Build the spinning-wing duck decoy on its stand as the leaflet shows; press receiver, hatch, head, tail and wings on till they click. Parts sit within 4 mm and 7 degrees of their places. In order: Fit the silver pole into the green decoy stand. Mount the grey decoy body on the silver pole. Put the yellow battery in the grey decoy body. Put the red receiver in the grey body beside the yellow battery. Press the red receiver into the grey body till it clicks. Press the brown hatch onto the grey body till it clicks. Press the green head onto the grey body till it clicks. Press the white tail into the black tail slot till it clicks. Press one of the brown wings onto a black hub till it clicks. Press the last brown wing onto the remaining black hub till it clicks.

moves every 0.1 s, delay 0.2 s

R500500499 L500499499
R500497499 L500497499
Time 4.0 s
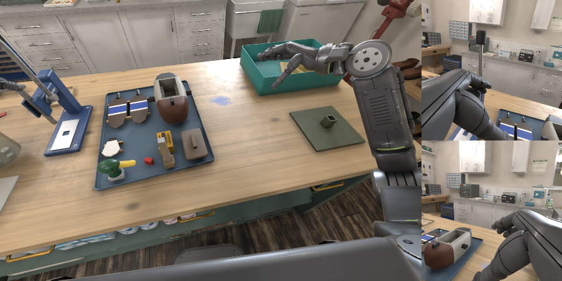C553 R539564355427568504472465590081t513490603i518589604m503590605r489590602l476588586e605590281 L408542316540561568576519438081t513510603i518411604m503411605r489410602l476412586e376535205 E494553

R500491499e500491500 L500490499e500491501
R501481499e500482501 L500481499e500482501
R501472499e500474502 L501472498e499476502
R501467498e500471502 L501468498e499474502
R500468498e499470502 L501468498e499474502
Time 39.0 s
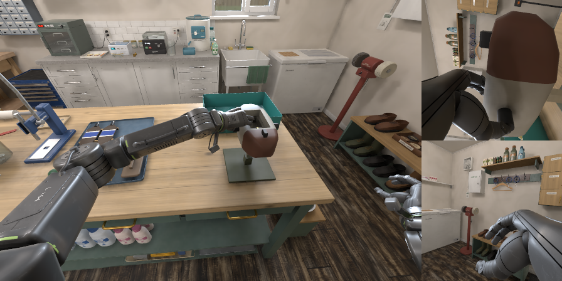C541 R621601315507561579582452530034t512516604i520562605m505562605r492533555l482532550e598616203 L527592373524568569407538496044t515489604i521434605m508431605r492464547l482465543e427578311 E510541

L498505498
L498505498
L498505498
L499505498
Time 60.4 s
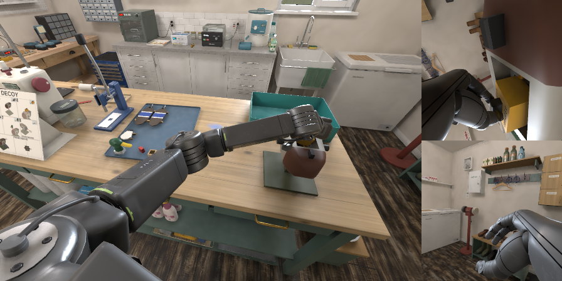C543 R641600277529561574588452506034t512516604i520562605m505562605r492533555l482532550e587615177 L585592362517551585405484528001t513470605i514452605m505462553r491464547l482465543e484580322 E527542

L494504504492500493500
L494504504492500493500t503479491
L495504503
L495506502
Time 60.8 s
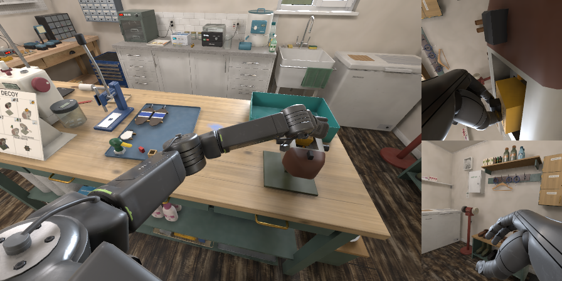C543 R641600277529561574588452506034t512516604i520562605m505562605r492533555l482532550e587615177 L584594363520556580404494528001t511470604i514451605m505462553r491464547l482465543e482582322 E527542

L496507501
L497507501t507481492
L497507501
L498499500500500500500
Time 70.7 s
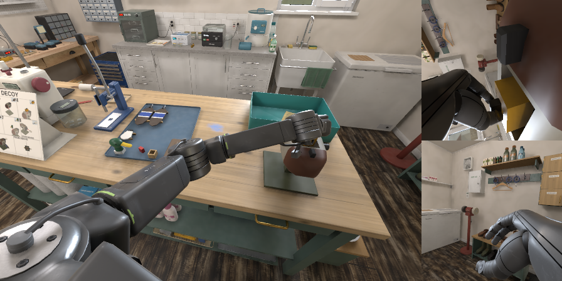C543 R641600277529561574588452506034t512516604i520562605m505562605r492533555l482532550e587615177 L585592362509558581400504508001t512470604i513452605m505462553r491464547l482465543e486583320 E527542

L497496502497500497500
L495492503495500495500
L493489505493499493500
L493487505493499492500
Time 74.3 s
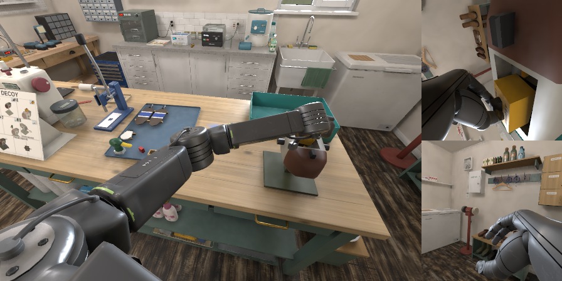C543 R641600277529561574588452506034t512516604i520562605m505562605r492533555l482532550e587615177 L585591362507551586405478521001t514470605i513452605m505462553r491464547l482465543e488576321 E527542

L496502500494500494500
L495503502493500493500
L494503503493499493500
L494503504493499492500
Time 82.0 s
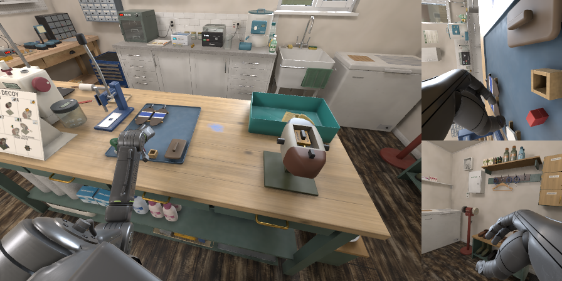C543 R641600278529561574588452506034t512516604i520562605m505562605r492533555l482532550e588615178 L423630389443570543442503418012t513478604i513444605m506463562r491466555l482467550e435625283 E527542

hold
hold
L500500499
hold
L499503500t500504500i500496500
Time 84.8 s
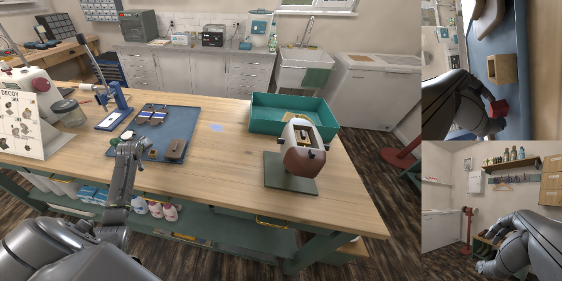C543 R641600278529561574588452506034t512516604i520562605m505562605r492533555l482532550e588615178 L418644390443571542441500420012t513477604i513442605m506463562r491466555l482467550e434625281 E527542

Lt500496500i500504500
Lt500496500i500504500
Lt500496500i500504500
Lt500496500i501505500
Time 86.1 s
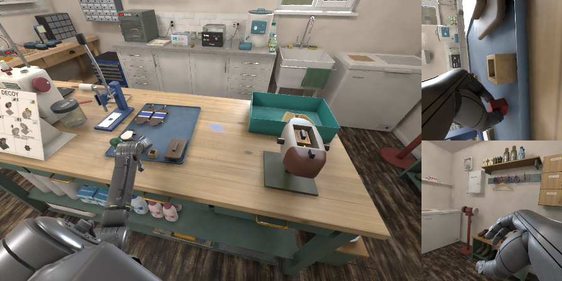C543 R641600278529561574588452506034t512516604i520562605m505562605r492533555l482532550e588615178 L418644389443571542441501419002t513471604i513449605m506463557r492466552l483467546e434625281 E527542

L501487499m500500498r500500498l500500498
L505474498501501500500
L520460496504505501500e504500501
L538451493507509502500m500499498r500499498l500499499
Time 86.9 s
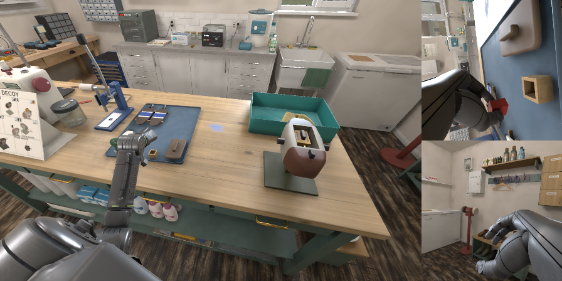C543 R641600278529561573588452506034t512516604i520562605m505562605r492533555l482532550e587616178 L432626388447566553433505426003t513471604i513449605m506462553r492466548l482466543e436626281 E527542

L573457485510515498500e521505500
L574460484510515497500e524504502
L575462483509515496500e527503503
L576464482509515495500e518501506
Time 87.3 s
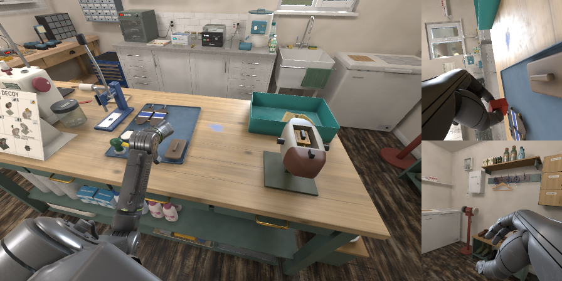C543 R641600278529561573588452506034t512516604i520562605m505562605r492533555l482532550e587616178 L455613384457560567423514438003t513471604i513449605m506462553r492466548l482466543e442627280 E527542

L577466482508516495500e513498510
L577468481507516495500
L577470481506517495500e516496514
L578472480505517495500e514494518
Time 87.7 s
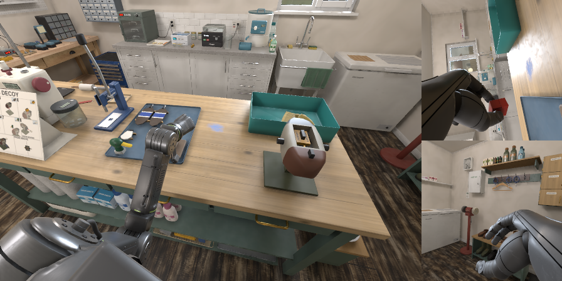C543 R641600278529561574588452506034t512516604i520562605m505562605r492533555l482532550e587616178 L479602379471555578415522453003t513471604i513449605m506462553r492466548l482466543e448627282 E527542

L579474480504517495500e517492519
L579475479503517495500e514489525
L579477479502517495500e519488526
L580479478501518496500e516484531
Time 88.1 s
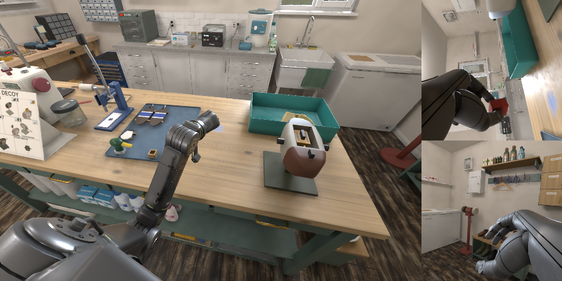C543 R641600278529561573588452506034t512516604i520562605m505562605r492533555l482532550e587616178 L503594373487552584409528469002t513471604i513449605m506462553r492466548l482466543e453625288 E527542

L580481477500518497500e522482530
L580483477498519499500e522477534
L581486476497519500500e526473535
L581489476495519502500e526467538
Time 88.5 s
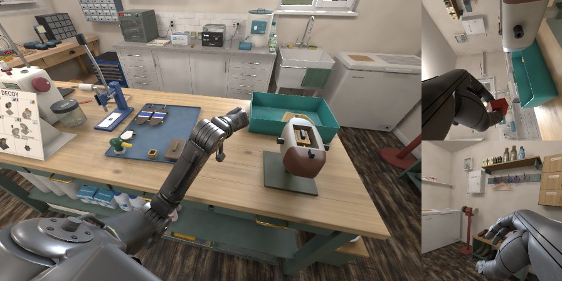C543 R641600278529561574588452506034t512516604i520562605m505562605r492533555l482532550e587615178 L529587367504552585406531486002t513471604i513449605m506462553r492466548l482466543e460620297 E527542

L581493475494519505500e528461540
L581498474492519509500e529453542
L579506473491518514500e531442544
L576513474490517518500e535434541
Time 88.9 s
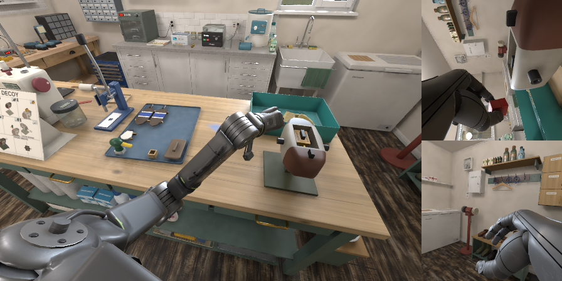C543 R641600278529561573588452506034t512516604i520562605m505562605r492533555l482532550e587615178 L554585359518557580404526503002t513471604i513449605m506462553r492466548l482466543e468610309 E527542

L565518477491514521500e536434533
L552520482492511520500e535441522
L532515488495507515500e525458513
hold
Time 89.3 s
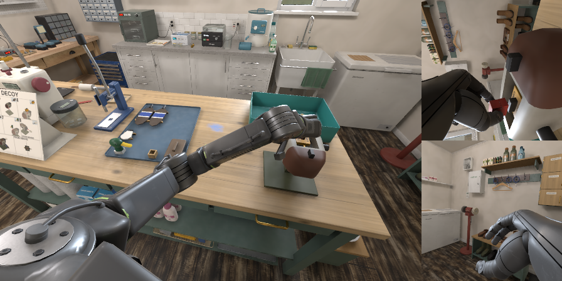C543 R641600277529561573588452506034t512516604i520562605m505562605r492533555l482532550e587615177 L577590351517568571402507517002t513471604i513449605m506462553r492466548l482466543e479591319 E527542

hold
L500500500
hold
hold
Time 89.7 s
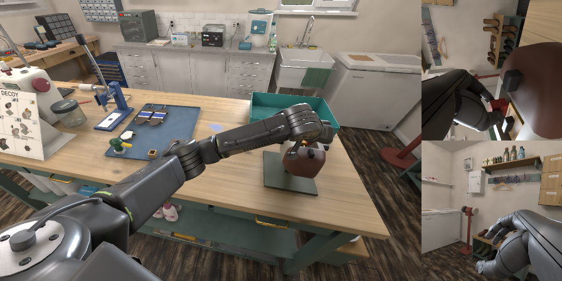C543 R641600277529561574588452506034t512516604i520562605m505562605r492533555l482532550e587615177 L581592350514571569402501520002t513471604i513449605m506462553r492466548l482466543e482585321 E527542

hold
L498502500500501499500
L497504501499503499500
L496506502499504498500
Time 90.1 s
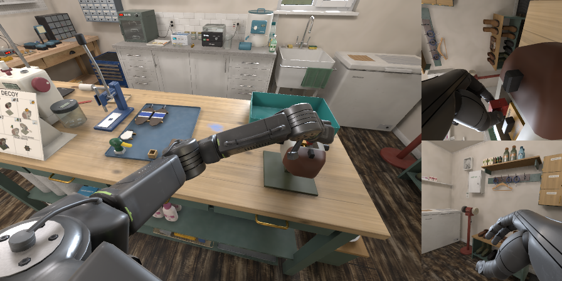C543 R641600277529561574588452506034t512516604i520562605m505562605r492533555l482532550e587615177 L581592350515571569402501520002t513471604i513449605m506462553r492466548l482466543e482585321 E527542

L496506502
L496506501500503499500
L497506501500502499500
L498507500
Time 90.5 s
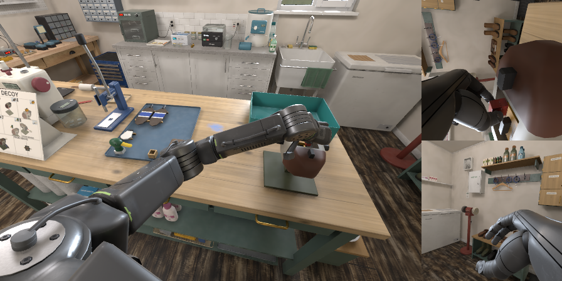C543 R641600277529561574588452506034t512516604i520562605m505562605r492533555l482532550e587615177 L580594350518571568403502524002t513471604i513449605m506462553r492466548l482466543e480586321 E527542

L498507500
L498507499
L498507499
L498507499
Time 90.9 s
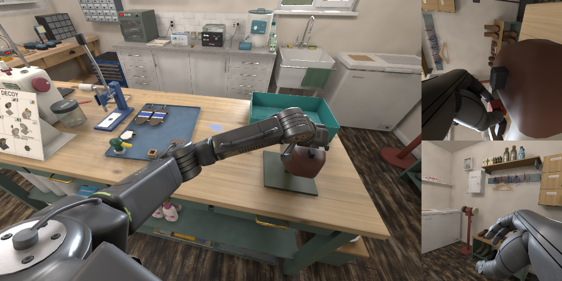C543 R641600277529561574588452506034t512516604i520562605m505562605r492533555l482532550e587615177 L580597350519571568403503525002t513471604i513449605m506462553r492466548l482466543e479587321 E527542

L499507500
L499506500
L499506500
hold
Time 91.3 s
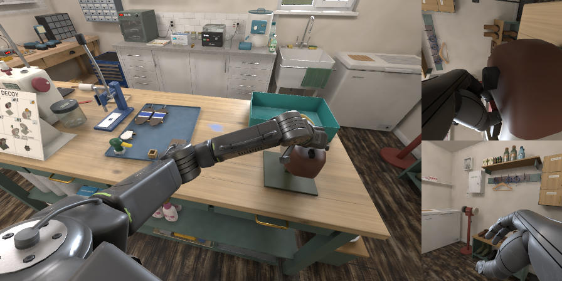C543 R641600277529561574588452506034t512516604i520562605m505562605r492533555l482532550e587615177 L580599351519571568403503525002t513471604i513449605m506462553r492466548l482466543e479589320 E527542

hold
hold
hold
Lt501490497i501510497r500499500
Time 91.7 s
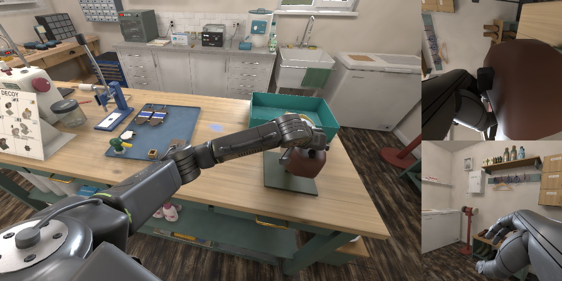C543 R641600277529561574588452506034t512516604i520562605m505562605r492533555l482532550e587615178 L580600351519571568403503525002t513471604i513449605m506462553r492466548l482466543e479589320 E527542

Lt501500500i500501500r500500499
Lt500501500i500499500r500501500
Lt500502500i500499500r500501500
Lt500502500i500498500
Lt500502500i500497500
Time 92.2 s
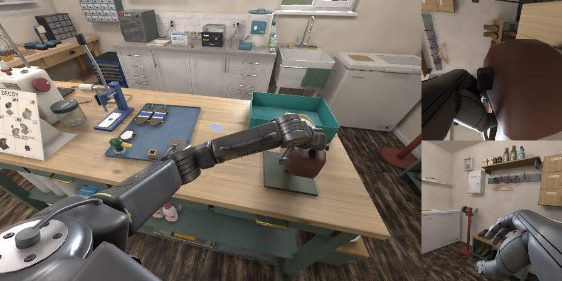C543 R641600278529561574588452506034t512516604i520562605m505562605r492533555l482532550e587615178 L580600351519571568403503525006t513473604i513447605m506462553r492466548l482466543e479589320 E527542

Lt500503500i500496500
L498499499i500496500
Li500497500
Li500499500
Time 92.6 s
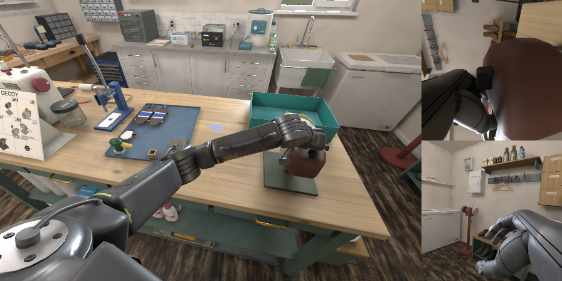C543 R641600277529561574588452506034t512516604i520562605m505562605r492533555l482532550e587615177 L580600351519571568403503525010t513476604i513444605m506462553r492466548l482466543e479589320 E527542

L498495499
L499488499i500501500
L499482500496496497500
L499479500490490491500t500502500i500501500m500501504r500500502l500500502
L498480501483484485500m500500505r500499504l500501503
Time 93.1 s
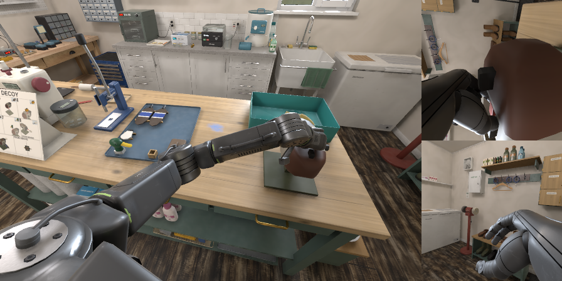C543 R641600277529561574588452506034t512516604i520562605m505562605r492533555l482532550e587615177 L580598350519571568403503525011t513476604i513443605m506462553r492466548l482466543e479588321 E527542

L497482502478479481500m499500505r500500504l500499504
L496486502474477478500l500501504
L496489502473476477500r500499503e501514491
L496492502473476476500i500499500m500500502r500499503l501501502e499513493
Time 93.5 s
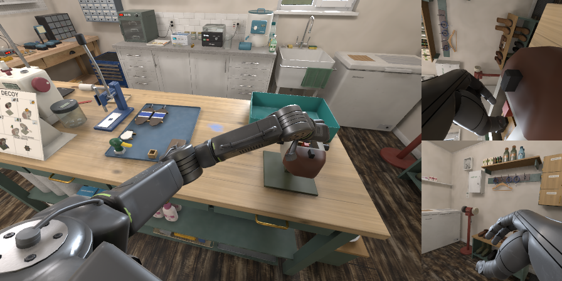C543 R641600277529561574588452506034t512516604i520562605m505562605r492533555l482532550e587615177 L580593351520579558402520507013t512478604i513443605m505463558r492466552l482466547e480591319 E527542

L496493502473476476500r500500502e496510495
L496496502473476475500m500500502r500500501l500500501e494511496
L496498502473476475500m500500502r500501501l500500501e492510497
L496500502472477474500e493513494
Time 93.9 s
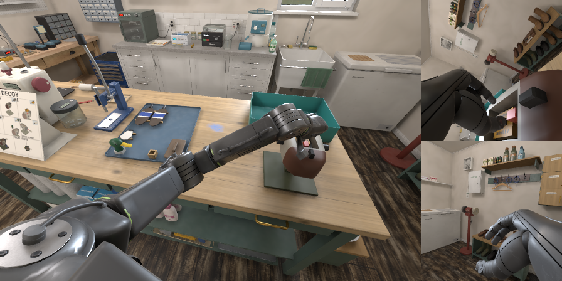C543 R641600277529561574588452506034t512516604i520562605m505562605r492533555l482532550e587615177 L580591351529587539413541473013t512478604i513442605m505463560r492466554l482467549e480595317 E527542

L496501501472477474500e493513493
L496502501477481478500m500500501e495513492
L497501500485487485500
hold
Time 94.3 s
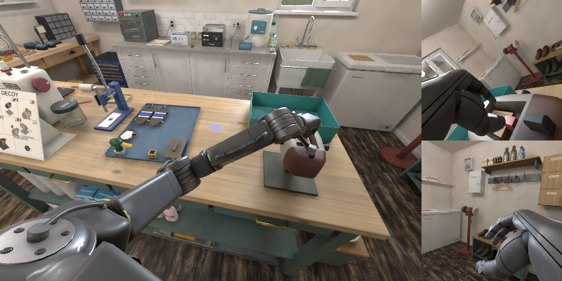C543 R641600277529561574588452506034t512516604i520562605m505562605r492533555l482532550e587615177 L579591351545587522436548441013t512478604i513442605m505463561r492466555l482467550e477598315 E527542

hold
hold
hold
hold
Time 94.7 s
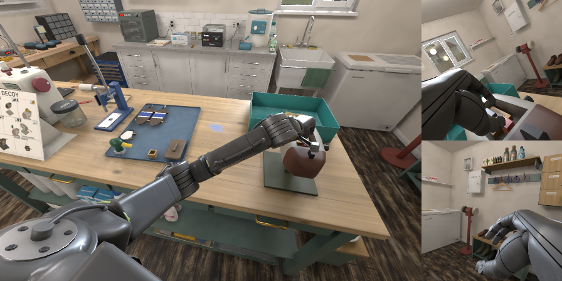C543 R641600277529561574588452506034t512516604i520562605m505562605r492533555l482532550e587616177 L579591351551584518446548431013t512478604i513442605m505463562r492466555l482467550e477600314 E527542

hold
hold
L497499499
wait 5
Lt513496500i500493501m500501505r500500501
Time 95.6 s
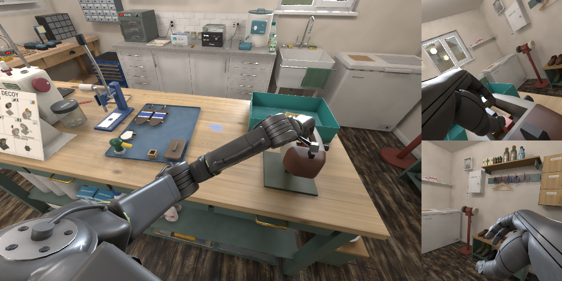C543 R641600277529561574588452506034t512516604i520562605m505562605r492533555l482532550e587616177 L579591351551584518446548431013t512478604i513442605m505463562r492466555l482467550e477600314 E527542

Lt533481494i499468497m499493526r499500513l500501503
Lt542464481i502452487m497457543r496478540l497494524
Lt531452468i507452480m497419526r494435540l489465537
Lt503450462i508470482m500419500r494418515l482436521
Lt493467473i507486490m501450483r497435491l485440502
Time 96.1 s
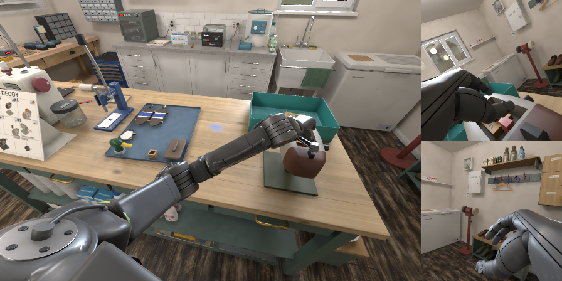C543 R641600277529561574588452506034t512516604i520562605m505562605r492533555l482532550e587616177 L579591351551584518446548431019t551455595i513405600m503443600r490460584l484466565e477600314 E527542

Lt495485487i504494494m501483488l494467491
Lt498499500i499505505m500499499r500491493l499490493
Lt498512508i493531519m499535515r501517510l501503502
Lt489524512i492559522m500574503r503560510l506532509
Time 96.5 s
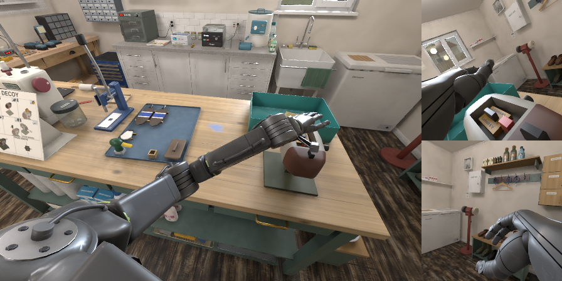C543 R641600277529561574588452506034t512516604i520562605m505562605r492533555l482532550e587616177 L579591351551584518446548431024t552416563i522383585m503376590r486383587l465404579e477600314 E527542

Lt479534507i496566512m502580473r505580482l514559494
Lt471537496i500547501m503551458r505562460l514555473
Lt479525493i501521498m502517468r503526460l506533467
Lt488514495i500508498l504508476
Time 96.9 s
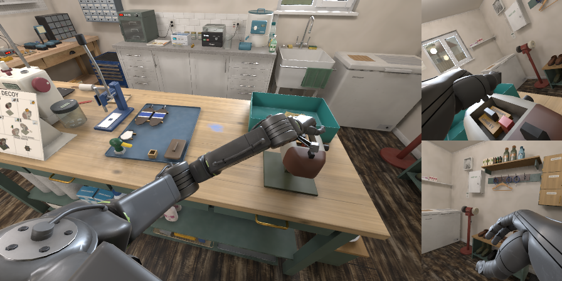C543 R641600277529561574588452506034t512516604i520562605m505562605r492533555l482532550e587616177 L579591351551584518446548431000t536442575i514445608m504456584r490454587l477449583e477600314 E527542

Li500504499r500500493
Lt497503499m500500499l501500495
L498502499t498502499l501500498
L499504499i500501500
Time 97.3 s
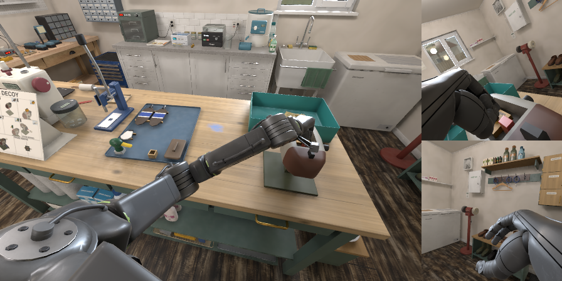C543 R641600277529561574588452506034t512516604i520562605m505562605r492533555l482532550e587616177 L579591351551584518446548431000t520461569i514459605m505463563r492466556l481467552e477600314 E527542

L499506499i500501500
L499506499
L499507499
L499507499501500500500
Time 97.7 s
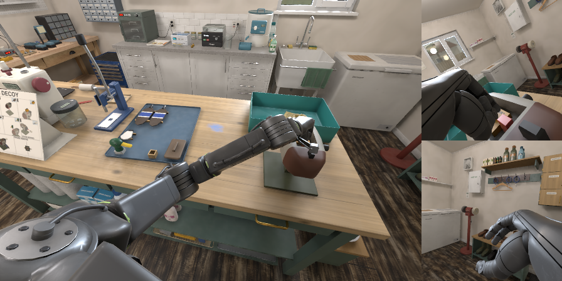C543 R641600277529561574588452506034t512516604i520562605m505562605r492533555l482532550e587616177 L579593351551584518446548431000t518463568i514460605m505463563r491466556l481467550e477601314 E527542

L499507499
L498506499
L498506498502500499500
L497506496503500499500
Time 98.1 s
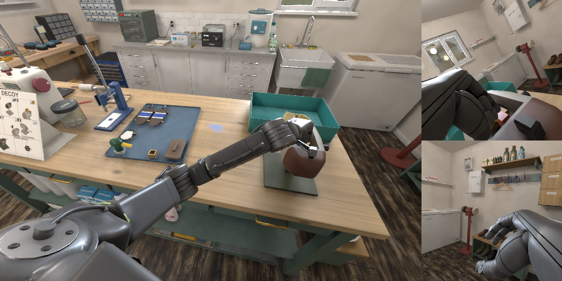C543 R641600277529561574588452506034t512516604i520562605m505562605r492533555l482532550e587616177 L579595350551584519446548431000t518463568i514460605m505463563r491466556l481467550e476602313 E527542

L497506495504500499500
L497505495504500499500
L498506496503500499500
L499508498
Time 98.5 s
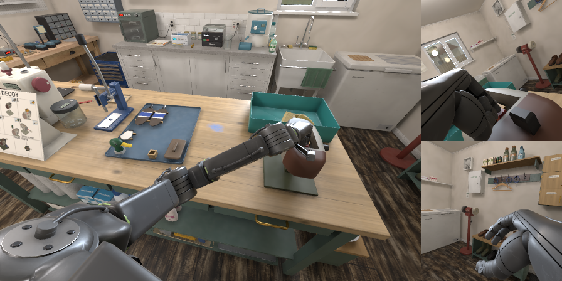C543 R641600277529561574588452506034t512516604i520562605m505562605r492533555l482532550e587616178 L579597350552583521446551433000t518463568i514459605m505463563r491466556l481467550e475604312 E527542

L499509500
L499511501
L499513502
L500514503i501504499
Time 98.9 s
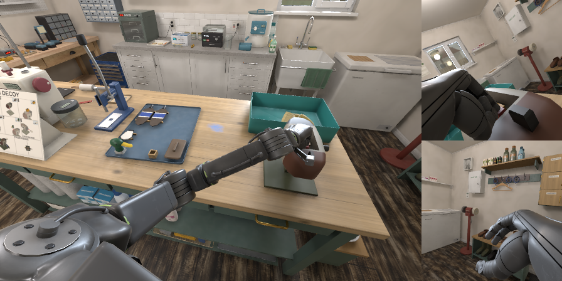C543 R641600278529561574588452506034t512516604i520562605m505562605r492533555l482532550e587616178 L579598349553581523447553434000t518463568i514457605m505463563r491466556l481467550e475605312 E527542

L500514503499500501500i501505498
Li501506498
hold
L501513504
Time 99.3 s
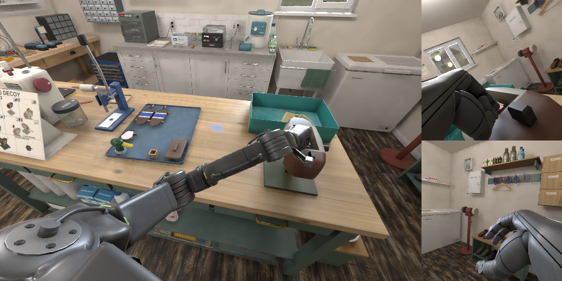C543 R642600278529561574588452506034t512516604i520562605m505562605r492533555l482532550e588616179 L579598349554581524447555435000t518463568i514453606m505463563r491466556l481467550e475606312 E527542

Li501510497
Li501511497
Li501512496
L500514504i501512496
L499514505i502512496
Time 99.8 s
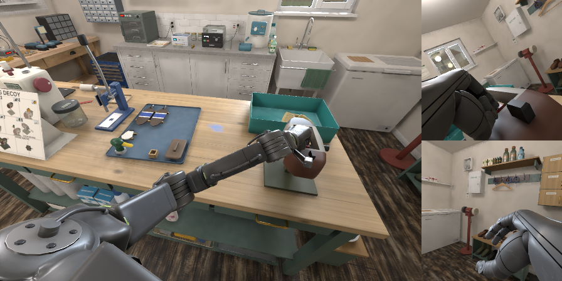C543 R642600278529561574588452506034t512516604i520562605m505562605r492533555l482532550e588616179 L579598349554581524447555435000t518463568i514453606m505463563r491466556l481467550e475606312 E527542

L501515504i502510496
L502515504
hold
hold
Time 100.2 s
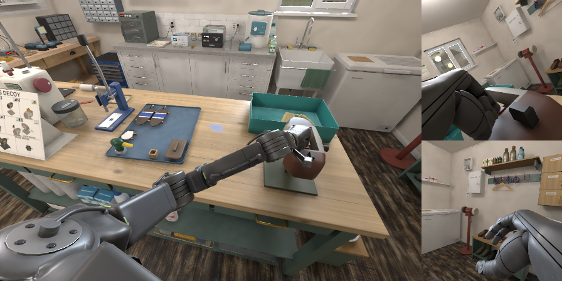C543 R642600278529561574588452506034t512516604i520562605m505562605r492533555l482532550e588616179 L579598350554581524447555435000t518463568i515458605m505463563r491466556l481467550e475606312 E527542

L501515503
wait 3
L501509505497500503500
L501503506496500503500i500508497
L502498508494500503500
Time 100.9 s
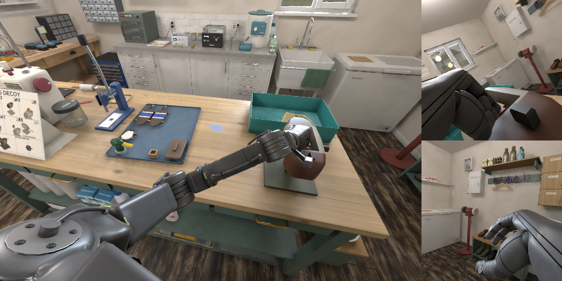C543 R642600278529561574588452506034t512516604i520562605m505562605r492533555l482532550e588616179 L579598350554581524447555435000t518463568i515460605m505463563r491466556l481467550e475606312 E527542

L501491507i501508497
L500479506496500502500i501507496
L499464503497500501500i501507497e505474518
L498446500i500501500e504462525
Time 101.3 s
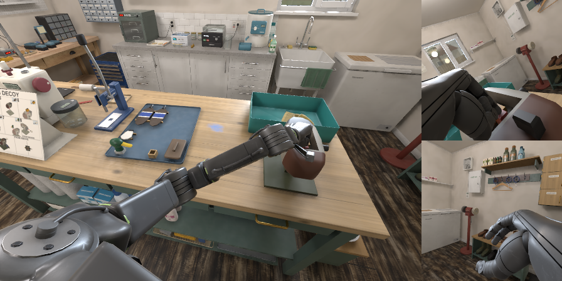C543 R641600278529561573588452506034t512516604i520562605m505562605r492533555l482532550e587615178 L579596350552583520446550432000t518464568i516466602m505463563r491466556l481467550e476603312 E527542

L497440498i499494503e502452530
L497452498e501460523
L498472499e500474514
Li499498501
